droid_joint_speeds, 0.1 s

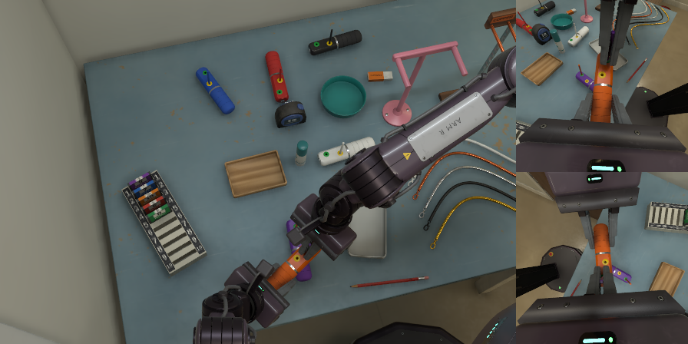R joints 113 29 -108 107 -58 17 92, 464 -5 201, 5 32 -95, 99 -17 0, 4. L joints 100 48 -114 102 -38 33 -124, 478 57 156, -11 -69 -72, -99 16 0, 34. Torso joints 740. Base. Camera 361 283 1326, 23 -30 -93, -80 -60 0

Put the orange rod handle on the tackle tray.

[0.00, 0.00, 0.00, 0.00, 0.00, 0.00, 0.00, 0.78, 0.00, 0.00, 0.00, 0.00, 0.00, 0.00, 0.00, 1.00, 0.000, 0.000, 0.000, 0.00]
